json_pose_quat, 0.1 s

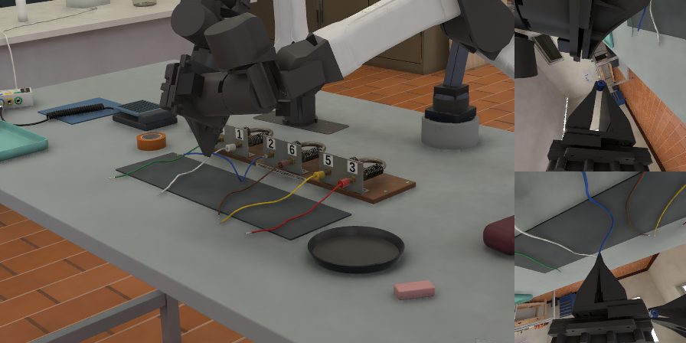R 417 -187 880, 49 3 -87, 22 96 16, 0. L 503 -142 976, 4 -98 -18, 48 18 -86, 11. Camera 1302 758 1293, -68 -65 -33, -68 73 -4
{"right": {"position": [0.417, -0.187, 0.880], "rotation": [0.247, 0.127, 0.959, 0.050], "gripper": 0.000}, "left": {"position": [0.503, -0.142, 0.976], "rotation": [0.174, 0.175, 0.747, -0.617], "gripper": 0.011}}

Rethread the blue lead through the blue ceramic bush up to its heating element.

{"right": {"position": [0.410, -0.188, 0.889], "rotation": [0.306, 0.100, 0.944, 0.069]}, "left": {"position": [0.502, -0.164, 0.963], "rotation": [0.185, 0.177, 0.742, -0.619], "gripper": 0.007}}
